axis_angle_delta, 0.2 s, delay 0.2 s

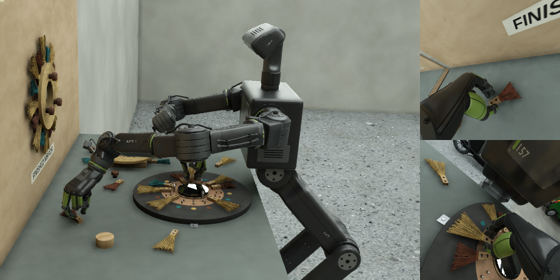R 272 19 885, 0 0 -100, -100 1 0, 11, tips 15 33 124, 24 59 125, 7 59 125, -10 43 55, -22 42 51. L 620 304 871, 0 0 -100, -77 -64 0, 20, tips 15 -29 124, 23 -64 125, 6 -65 125, -10 -41 66, -21 -39 59. Base. Camera 357 1741 1580, -8 -95 -31, -100 6 6

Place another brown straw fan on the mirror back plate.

right position: 0.0 -0.1 -0.4; gripper: 0.0; thumb: 0.1 1.7 -0.5; index: -0.1 -0.7 -0.2; middle: -0.1 -1.0 -0.5; ring: 0.0 0.0 0.0; little: 0.0 0.0 0.0
left position: 0.1 0.1 -1.0; rotation: 1.00 0.06 0.05 0.4; gripper: 2.1; thumb: 0.0 0.0 0.0; index: 0.0 0.0 0.0; middle: 0.0 -0.1 0.0; ring: 0.0 0.0 -0.1; little: 0.0 0.0 0.0
base: 0.0 0.0 0.0
